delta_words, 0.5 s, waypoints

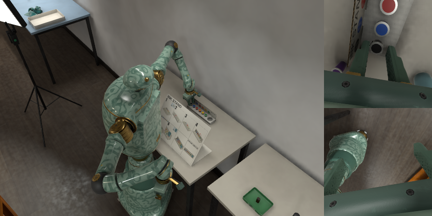R -28 1170 652, 0 100 0, -34 0 -94, 110. L 178 1498 1595, 11 99 7, -76 13 -63, 28. Base. Camera 1541, -2 70 72, 100 3 0

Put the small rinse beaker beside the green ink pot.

R near 1 tipaway 0 L left 39 up 36 near 12 tipnear 4 ccw 19 tipleft 2 open 34 B500500500
